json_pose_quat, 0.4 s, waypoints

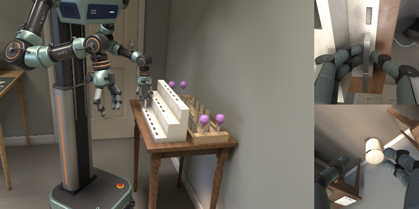R 411 -338 265, 21 0 -98, 0 100 0, 56, tips 0 -37 145, 12 36 146, -12 36 146. L 230 254 88, 4 2 -100, -77 -64 -5, 11, tips 0 15 146, 12 -14 147, -12 -13 147. Base. Camera 939 -1027 630, -41 84 -37, 89 46 6
{"right": {"position": [0.411, -0.338, 0.265], "rotation": [0.104, -0.002, 0.995, -0.001], "gripper": 0.056, "thumb": [0.000, -0.037, 0.145], "index": [0.012, 0.036, 0.146], "middle": [-0.012, 0.036, 0.146]}, "left": {"position": [0.230, 0.254, 0.088], "rotation": [0.019, -0.904, 0.427, -0.014], "gripper": 0.011, "thumb": [0.000, 0.015, 0.146], "index": [0.012, -0.014, 0.147], "middle": [-0.012, -0.013, 0.147]}, "base": [0.000, 0.000, 0.000]}

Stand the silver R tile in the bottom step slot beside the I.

{"right": {"gripper": 0.057, "index": [0.012, 0.037, 0.146], "middle": [-0.012, 0.037, 0.146]}, "left": {"position": [0.241, 0.256, 0.148], "rotation": [0.017, -0.838, 0.545, -0.010], "gripper": 0.020, "thumb": [0.000, 0.019, 0.146], "index": [0.012, -0.018, 0.147], "middle": [-0.012, -0.018, 0.147]}, "base": [0.000, 0.000, 0.001]}
